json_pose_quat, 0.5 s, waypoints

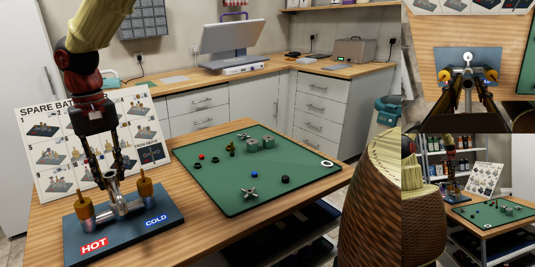R 546 462 150, -5 0 -100, -4 -100 0, 33. Base. Camera -20 533 486, 78 -46 -42, -54 -84 -7
{"arm": {"position": [0.546, 0.462, 0.150], "rotation": [0.000, 0.999, -0.022, -0.027], "gripper": 0.033}, "base": [0.000, 0.000, 0.000]}

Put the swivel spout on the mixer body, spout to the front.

{"arm": {"position": [0.545, 0.462, 0.138], "rotation": [0.004, 0.999, -0.021, -0.028], "gripper": 0.021}, "base": [0.000, 0.000, 0.001]}
